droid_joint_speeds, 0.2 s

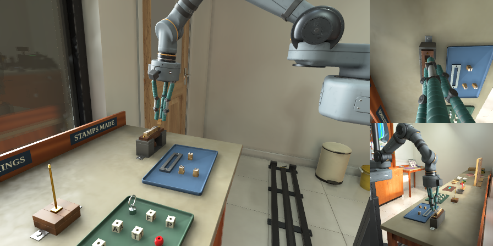R joints -27 22 49 90 -9 41 28, 645 115 121, 9 2 -100, -57 -82 -7, 16. Torso joints 878. Base. Camera 166 732 342, 49 -82 -30, -85 -53 4

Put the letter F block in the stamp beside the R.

[-0.05, 0.14, 0.16, -0.19, 0.01, -0.04, 0.81, 0.92, 0.000, 0.000, 0.000, 0.00]
